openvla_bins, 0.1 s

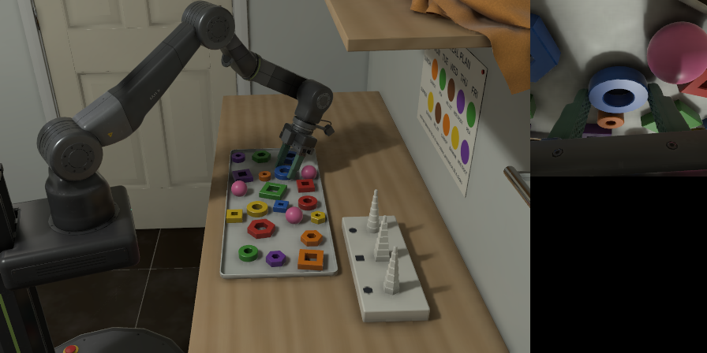R 58 -20 1626, -36 89 27, 48 43 -76, 59. Base. Camera 1619, -3 -87 -50

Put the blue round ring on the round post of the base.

132 124 116 128 126 126 107 128 128 128
